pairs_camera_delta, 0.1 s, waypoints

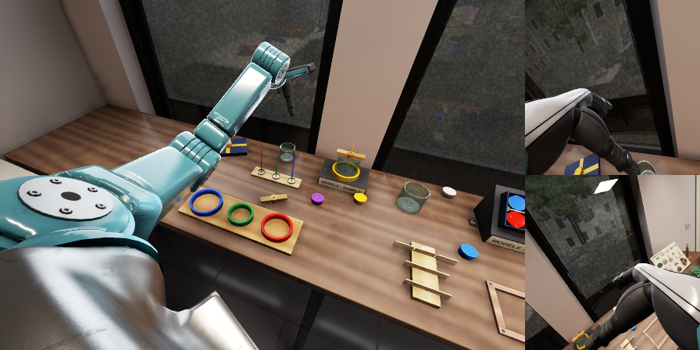R 324 -85 85, -25 -22 94, 96 -17 22, 96, tips 15 -12 123, 21 106 124, 4 106 125. L 76 -233 745, 32 52 79, 18 79 -59, 96, tips 15 12 123, 21 -106 124, 4 -106 125. Base. Head 48 42. Camera 1405, 0 -74 -67

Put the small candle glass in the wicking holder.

R: position x=+0 y=+0 z=+0 rotation rx=+0.0 ry=+0.0 rz=+0.1 | L: position x=+10 y=+6 z=+2 rotation rx=+0.0 ry=+0.1 rz=+2.1 index index_x=+0 index_y=+0 index_z=+0 middle middle_x=+0 middle_y=+0 middle_z=+0 | head pan=-0.8 tilt=+0.1
